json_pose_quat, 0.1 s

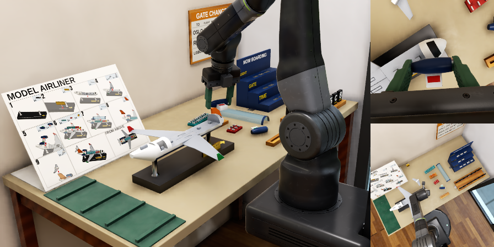R 438 -140 164, 19 -10 -98, -45 -89 0, 62. Base. Camera -334 923 596, 61 -71 -36, -77 -64 -4
{"arm": {"position": [0.438, -0.140, 0.164], "rotation": [0.027, 0.968, -0.228, 0.104], "gripper": 0.062}, "base": [0.000, 0.000, 0.000]}

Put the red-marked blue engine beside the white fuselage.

{"arm": {"position": [0.444, -0.086, 0.162], "rotation": [0.018, 0.977, -0.187, 0.104], "gripper": 0.052}}
